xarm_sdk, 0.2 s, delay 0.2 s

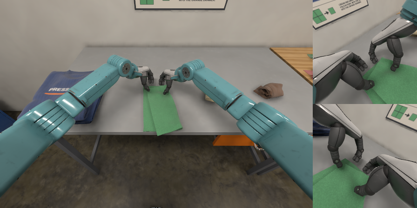R 691 -35 841, -1 32 -95, 97 24 7, 55, tips 15 12 124, 21 82 125, 4 82 125. L 691 34 859, -1 -32 -95, -97 24 -7, 43, tips 15 -18 125, 21 -76 126, 4 -76 126. Base. Head 0 49. Camera 167 0 1306, 66 0 -75, 0 -100 0
right.set_servo_cartesian([690.8, -34.7, 841.4, 175.9, -18.2, 105.2])
right.set_gripper_position(486)
right.move_thumb(15.5, 12.3, 124.3)
right.move_index(21.1, 82.0, 125.3)
right.move_middle(4.5, 82.2, 125.4)
left.set_servo_cartesian([690.9, 34.4, 858.6, -175.7, -18.0, -105.4])
left.set_gripper_position(384)
left.move_thumb(14.8, -17.8, 124.7)
left.move_index(20.7, -76.2, 125.6)
left.move_middle(4.2, -76.2, 125.6)
base.move(0.0, 0.0, 0.0)
head.move(0.1, 48.7)

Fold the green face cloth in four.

right.set_servo_cartesian([690.8, -33.7, 839.4, 175.7, -18.2, 105.2])
right.set_gripper_position(474)
right.move_thumb(14.4, 13.1, 124.3)
right.move_index(21.1, 82.5, 125.4)
right.move_middle(4.5, 81.9, 125.7)
left.set_servo_cartesian([659.1, 35.8, 883.7, -169.5, -17.2, -108.6])
left.set_gripper_position(266)
left.move_thumb(15.1, -27.4, 123.3)
left.move_index(20.7, -67.6, 124.4)
left.move_middle(4.2, -70.4, 124.3)
base.move(0.0, -0.1, 0.0)
